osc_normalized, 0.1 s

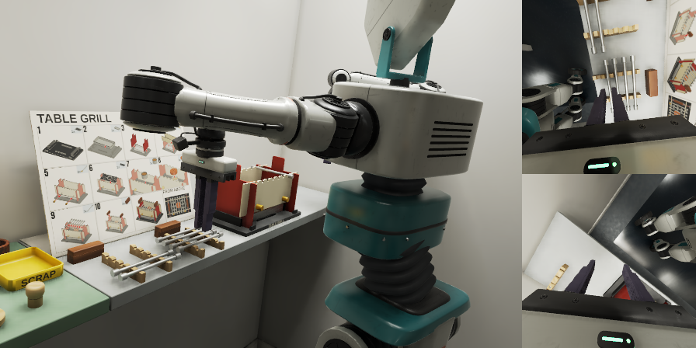R 437 -239 183, 0 -1 -100, -71 70 -1, 66. L 328 302 63, 0 0 -100, 96 27 0, 14. Base. Camera -436 818 397, 73 -65 -21, -64 -76 12

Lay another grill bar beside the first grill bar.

[0.000, 0.000, 0.000, 0.000, 0.000, 0.000, -0.03, 0.000, 0.000, -0.025, 0.000, 0.000, 0.000, 0.78, 0.000, 0.000, 0.000]
